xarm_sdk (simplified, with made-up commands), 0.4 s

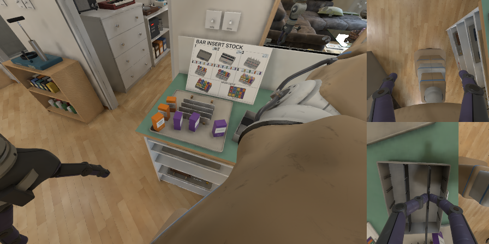R -47 -596 111, 5 9 -99, -13 99 8, 0, tips 0 -5 145, 0 7 146. L 283 24 265, 0 0 -100, 0 -100 0, 126, tips 0 75 146, 0 -74 147. Base. Head -50 48. Camera 73 -64 565, 43 -51 -75, -77 -64 0
right.set_servo_cartesian([-46.9, -596.2, 110.5, 175.3, 3.6, -172.7])
right.set_gripper_position(0)
right.move_thumb(0.0, -5.1, 144.8)
right.move_index(0.0, 7.4, 145.6)
left.set_servo_cartesian([282.5, 24.1, 265.3, -179.9, 0.1, 0.0])
left.set_gripper_position(850)
left.move_thumb(0.0, 74.6, 146.0)
left.move_index(0.0, -74.0, 146.6)
base.move(0.0, 0.0, 0.0)
head.move(-50.0, 48.0)

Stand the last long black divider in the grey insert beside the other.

right.set_servo_cartesian([-48.0, -597.1, 101.1, 176.5, 5.3, -173.4])
right.move_thumb(0.0, 20.9, 127.7)
right.move_index(0.0, -32.6, 114.6)
left.set_servo_cartesian([282.6, 24.3, 265.3, -179.9, 0.1, 0.0])
base.move(-0.3, 0.1, 0.0)
